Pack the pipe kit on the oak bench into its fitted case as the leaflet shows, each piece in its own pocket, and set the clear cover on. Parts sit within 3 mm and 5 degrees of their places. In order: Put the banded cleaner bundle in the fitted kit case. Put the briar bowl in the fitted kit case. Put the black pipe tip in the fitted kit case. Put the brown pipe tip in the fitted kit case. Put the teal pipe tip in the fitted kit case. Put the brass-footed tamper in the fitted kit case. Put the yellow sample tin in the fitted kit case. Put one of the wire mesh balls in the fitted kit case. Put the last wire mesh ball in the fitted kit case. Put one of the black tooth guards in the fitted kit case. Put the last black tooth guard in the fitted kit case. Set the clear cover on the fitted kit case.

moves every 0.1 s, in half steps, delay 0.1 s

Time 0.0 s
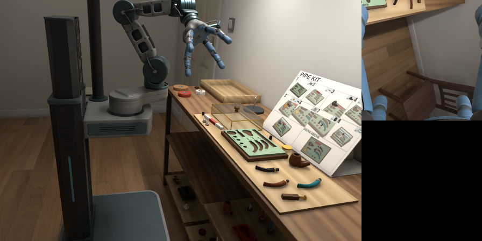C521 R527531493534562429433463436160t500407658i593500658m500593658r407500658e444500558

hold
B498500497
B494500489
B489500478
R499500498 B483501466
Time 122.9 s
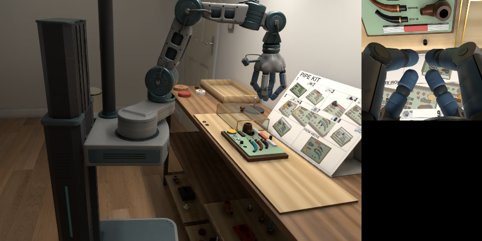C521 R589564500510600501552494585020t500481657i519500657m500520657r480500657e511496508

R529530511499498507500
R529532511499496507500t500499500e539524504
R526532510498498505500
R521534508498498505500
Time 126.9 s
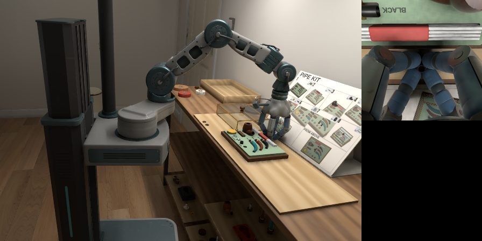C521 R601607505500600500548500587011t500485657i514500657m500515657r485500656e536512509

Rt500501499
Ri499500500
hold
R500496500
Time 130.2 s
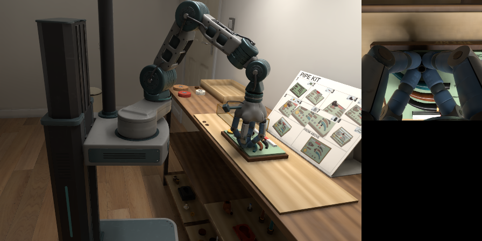C521 R567602473500600500548500587011t500485657i514500657m500515657r485500657e512499499

R500500500
Ri499500499
hold
Ri499500500m500499500
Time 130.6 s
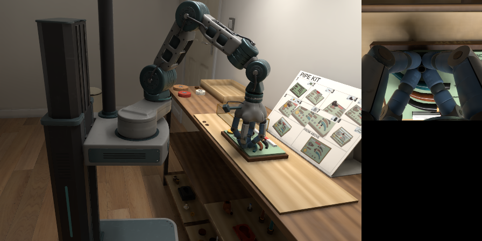C521 R568602473500600500548500587011t500485657i514500657m500515657r485500657e512499499

Rt500499500i501500500m500501500r499500500
Rt500498500i502500500m500502500r498500500
Ri501500500
Ri502500500r499500500
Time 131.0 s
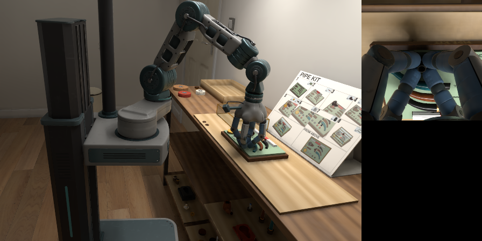C521 R568602473500600500548500587012t500484657i515500657m500516657r484500657e512499499

hold
R500496500r499500500
R499476503500498500500t500499500
R501452508501494497500
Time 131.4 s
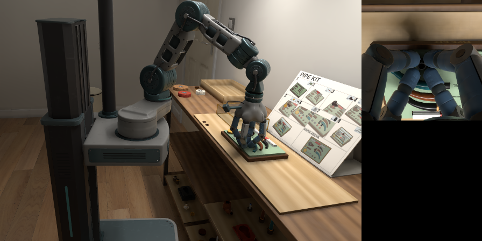C521 R568601473500600500548500588014t500483657i517500657m500517657r483500657e512499499

R504438529500484489500
R506438548499474483500
R505456555499474483500
R506478548501480487500
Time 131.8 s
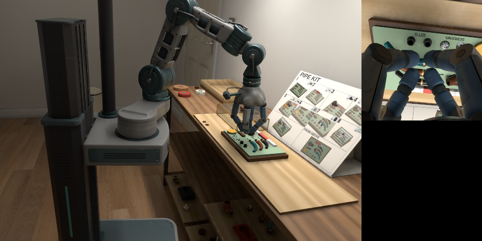C521 R569588480509600500536497593015t500483657i517500657m500517657r483500657e503495504

R506494528
hold
hold
R500500500500498500500
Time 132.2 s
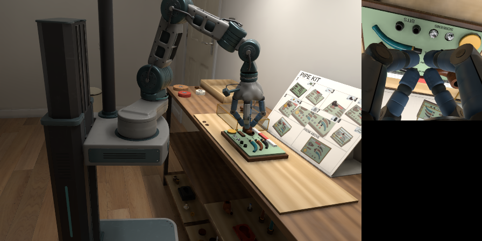C521 R570587485513599501530496595015t500483657i517500657m500517657r483500657e499494507

hold
hold
Rt500499501i501500501m500501501r499500501
Rt500489504i515500505m500512504r485500505
Rt500465508i553500507m500536508r457500508
